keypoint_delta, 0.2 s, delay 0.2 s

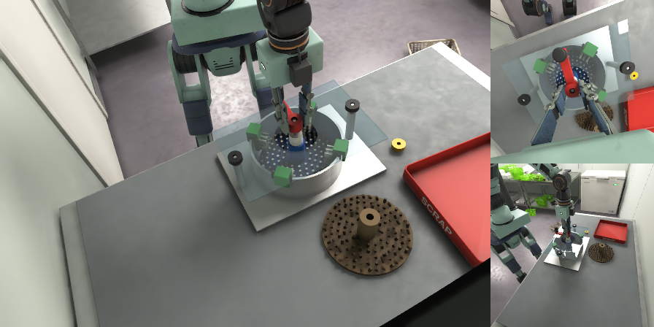R 14 567 523, 0 100 0, 93 0 36, 31. Base. Camera 1578, -12 80 59, 99 14 0

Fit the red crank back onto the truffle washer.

R500516500509501503491501496 B500500500
